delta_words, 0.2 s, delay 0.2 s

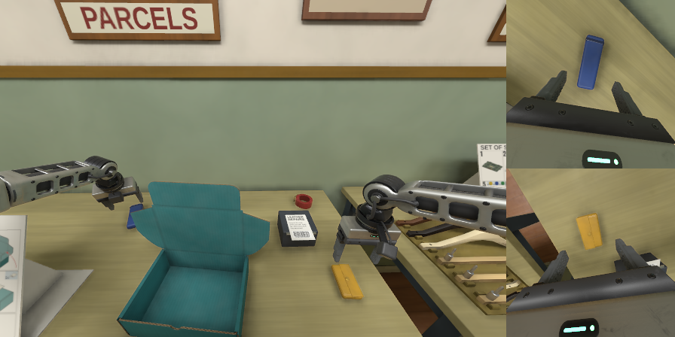R 270 411 289, -1 100 0, -100 -1 5, 88. L -486 414 516, -19 91 37, 89 0 46, 84. Base. Camera 526, 0 46 89, 100 0 0

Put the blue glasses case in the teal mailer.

R right 1 down 49 near 2 L right 0
